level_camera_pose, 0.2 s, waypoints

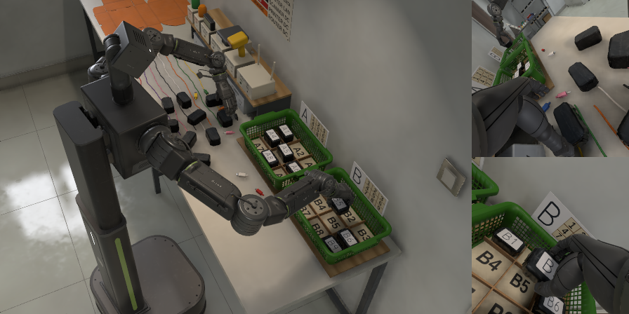R 374 1430 1127, 5 100 2, 90 -5 44, 45, tips 13 10 104, 18 68 105, 4 68 105, -11 69 102, -23 67 92. L -34 1480 1676, 0 100 0, -47 0 88, 81, tips 13 14 101, 18 -93 102, 3 -93 104, -11 -94 100, -24 -92 83. Base. Camera 2370, 1 73 68, 100 -1 0
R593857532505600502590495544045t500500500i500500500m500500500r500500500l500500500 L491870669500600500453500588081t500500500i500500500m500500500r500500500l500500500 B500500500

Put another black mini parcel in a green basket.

R594867532505600499590496544030t500519497i500490499m500494499r500497500l501500500 L491881669
